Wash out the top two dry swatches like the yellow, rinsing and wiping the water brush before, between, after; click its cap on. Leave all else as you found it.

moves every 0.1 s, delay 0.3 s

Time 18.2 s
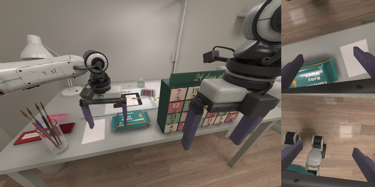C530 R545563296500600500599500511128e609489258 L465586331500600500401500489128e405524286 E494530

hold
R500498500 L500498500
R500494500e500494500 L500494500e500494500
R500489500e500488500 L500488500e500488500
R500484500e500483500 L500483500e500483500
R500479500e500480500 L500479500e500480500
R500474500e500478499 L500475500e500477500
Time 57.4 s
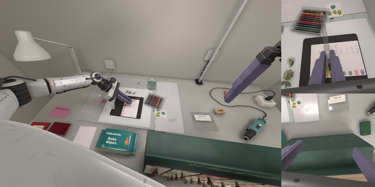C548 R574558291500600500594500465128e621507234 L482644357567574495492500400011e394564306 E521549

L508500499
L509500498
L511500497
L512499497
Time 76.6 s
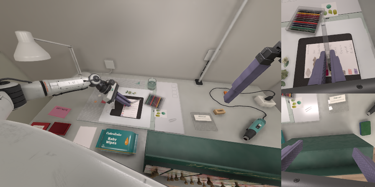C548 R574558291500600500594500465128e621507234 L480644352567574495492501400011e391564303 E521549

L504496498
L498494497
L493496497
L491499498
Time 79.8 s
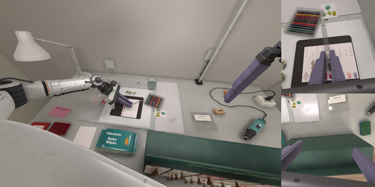C548 R574558291500600500594500465128e621507234 L483645351567574495492500400011e392564304 E521549

L510500498
L510500498
L511500498
L511499499
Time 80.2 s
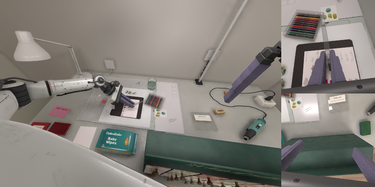C548 R574558291500600500594500465128e621507234 L487644351567574495492501400011e394564305 E521549

L508496499
L504493500
L501495500
hold
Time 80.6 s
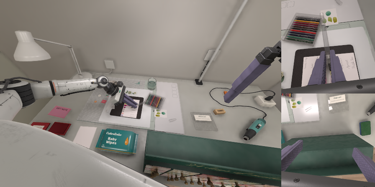C548 R574558291500600500594500465128e621507234 L492644350567574495492500400011e396565306 E521549

hold
L494499501
L486498502
L478499505
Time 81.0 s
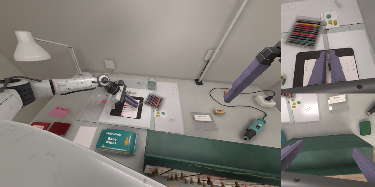C548 R574558291500600500594500465128e621507234 L493643350566575495492501400011e396564307 E521549

L474501506
L479502505
L488503502
L496505500
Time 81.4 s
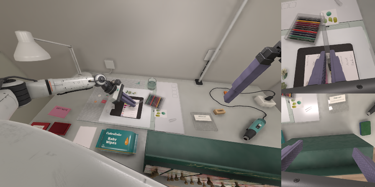C548 R574558291500600500594500465128e621507234 L487642351567574495492501400011e393563305 E521549

L502506500
L506504500
L508501499
L509500498
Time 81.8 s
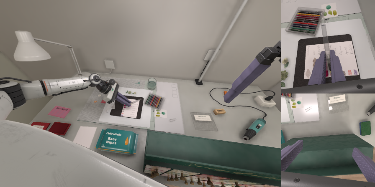C548 R574558291500600500594500465128e621507234 L481643352567574495492501400011e391563303 E521549

L509500498
L509500499
L510500499
L511500498
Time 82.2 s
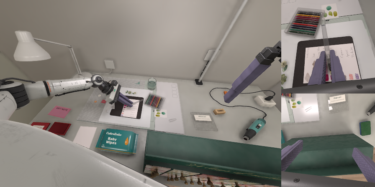C548 R574558291500600500594500465128e621507234 L484644352567574495492501400011e393564304 E521549

L512500497
L512500497
L511499498
L508496499
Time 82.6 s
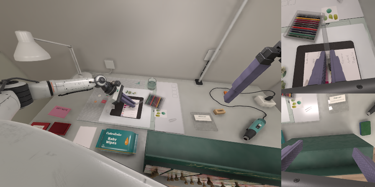C548 R574558291500600500594500465128e621507234 L488644351567575495492501400011e395565305 E521549

L503493499
L494494500
L485497501
L476499501
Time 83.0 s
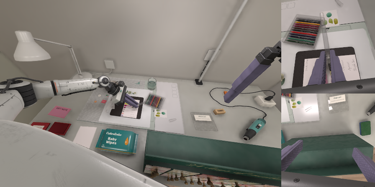C548 R574558291500600500594500465128e621507234 L493644350567574495492500400011e397566307 E521549

L472500501
L478502501
L487504501
L496505501
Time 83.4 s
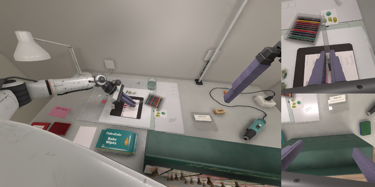C548 R574558291500600500594500465128e621507234 L487642350566575495492501400011e393564304 E521549

L502506500
L507504499
L508501498
L509500499
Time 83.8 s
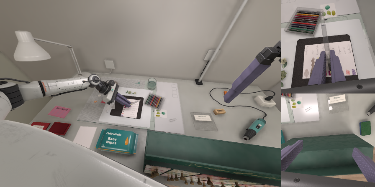C548 R574558291500600500594500465128e621507234 L481643351567574495492501400011e390563302 E521549

L509500499
L509500499
L510500499e504497505
L511500499e506499506
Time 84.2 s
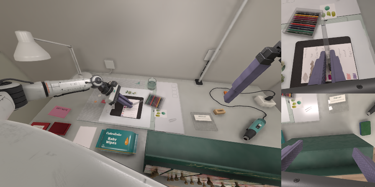C548 R574558291500600500594500465128e621507234 L484644350567574495492501400011e392564303 E521549

L512499499
L512500499
L511499499
L508496499
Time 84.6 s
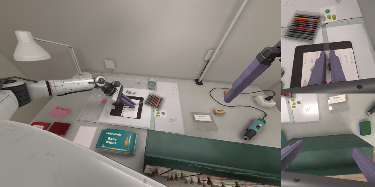C548 R574558291500600500594500465128e621507234 L488644350567574495492501400011e394564305 E521549

L504493499
hold
L500499500
hold
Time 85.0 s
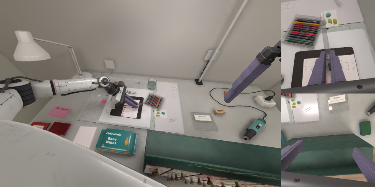C548 R574558291500600500594500465128e621507234 L493644350567574495492501400011e396565307 E521549

hold
L493498501
L486498503500499500500
L478499504
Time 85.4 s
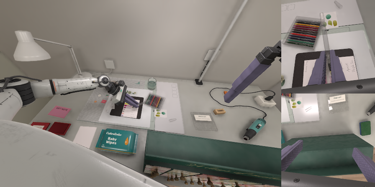C548 R574558291500600500594500465128e621507234 L493642349567574495492501400011e396564307 E521549

L473500505
L478502504
L487504502
L496505501
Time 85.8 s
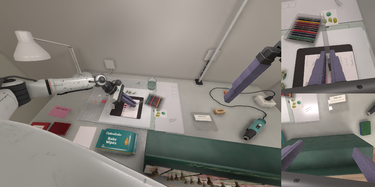C548 R574558291500600500594500465128e621507234 L488642350567575496493501400011e393563305 E521549

L502506500
L507504499
L509501499
L509499499
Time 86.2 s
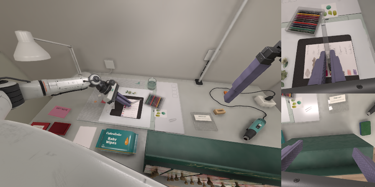C548 R574558291500600500594500465128e621507234 L481643352567574496493501400011e391563303 E521549

L508500498
L508500498
L509500499
L509500499
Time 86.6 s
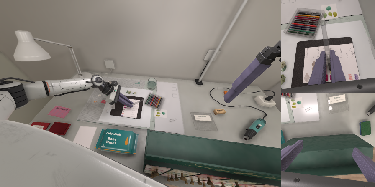C548 R574558291500600500594500465128e621507234 L484644351567575496493501400011e393564304 E521549

L509500498
L510500498
L510500499
L508496499
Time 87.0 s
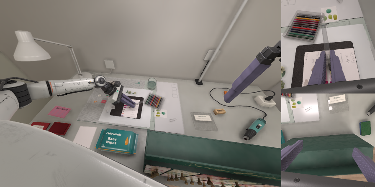C548 R574558291500600500594500465128e621507234 L488644351567575495493501400011e394564305 E521549

L503493499
L496494500
L489496501
L480499502
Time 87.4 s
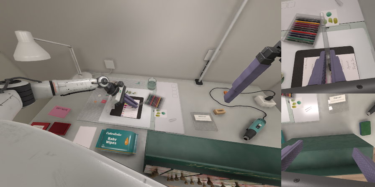C548 R574558291500600500594500465128e621507234 L492644350567574495493501400011e396565306 E521549

L473501503
L478502503
L487503501
L496505500
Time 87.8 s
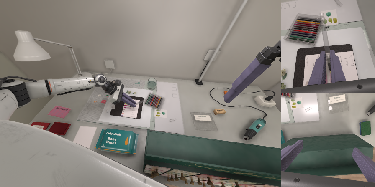C548 R574558291500600500594500465128e621507234 L488642350567575496493501400011e393563304 E521549

L502506500
L507504499
L509502499
L509500499
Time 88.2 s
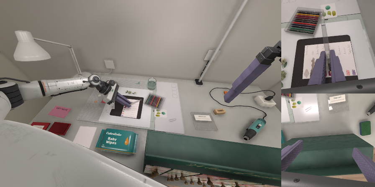C548 R574558291500600500594500465128e621507234 L481643351567574495493501400011e390563302 E521549

L508500499
L510500499
L512499499
L513499498
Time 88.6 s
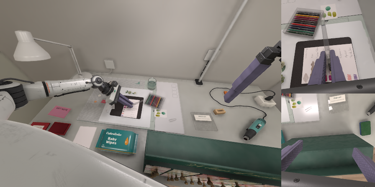C548 R574558291500600500594500465128e621507234 L484644351567574495493501400011e392564303 E521549

L513500498e507499506
L513500498
L512499499
L508497499
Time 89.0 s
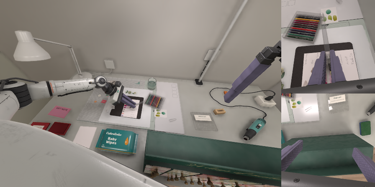C548 R574558291500600500594500465128e621507234 L489644350567575495493501400011e394565305 E521549

L505492499
L505488500
L506484503
L512480513500497498500
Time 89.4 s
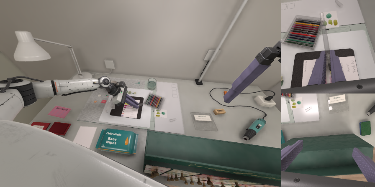C548 R574558291500600500594500465128e621507234 L494644349567575495493500400011e397565307 E521549

L519476525500494495500
L523477534500493494500
L524480540501491494500
L524482541501490493500
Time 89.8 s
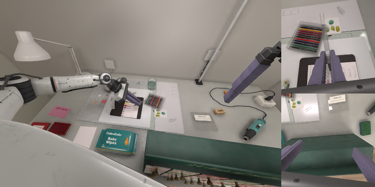C548 R574558291500600500594500465128e621507234 L498637352567574497495501400011e398563309 E521549

L524481542502491493500
L524481542502491494500
L523482541501490494500
L523483541501490493500
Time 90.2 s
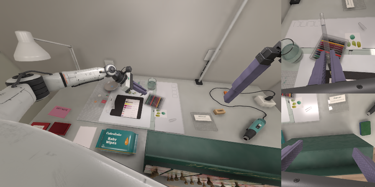C548 R574558291500600500594500465128e621507234 L508628369574567506507501400011e406564313 E521549

L523484541502490493500
L524492540502490493500
L523499538502491494500
L517503528501493495500
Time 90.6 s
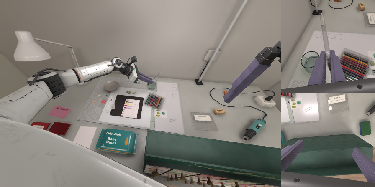C548 R574558291500600500594500465128e621507234 L519619387579559518521501402011e418566318 E521549

L510503517501495497500
L504502508501497499500
hold
L500500500500499500500
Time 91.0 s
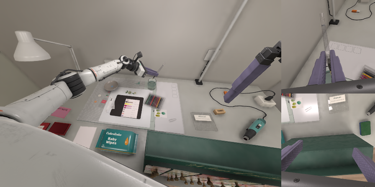C548 R574558291500600500594500465128e621507234 L528618403581551529533500406011e435568320 E521549

hold
hold
L498505500500500500496
L496511499500500500504
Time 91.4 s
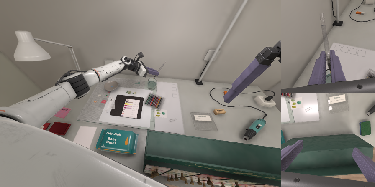C548 R574558291500600500594500465128e621507234 L529618405581550531536500407011e437569320 E521549

L495517498
L493521498
L493521497
L493521497
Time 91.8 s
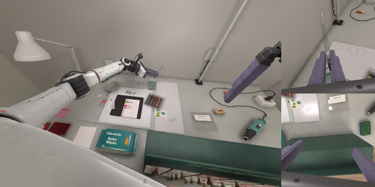C548 R574558291500600500594500465128e621507234 L528620405581550531536500407011e437570320 E521549

L494517498
L495513499502501501500
L497507500510506504500
L500502500515510506500
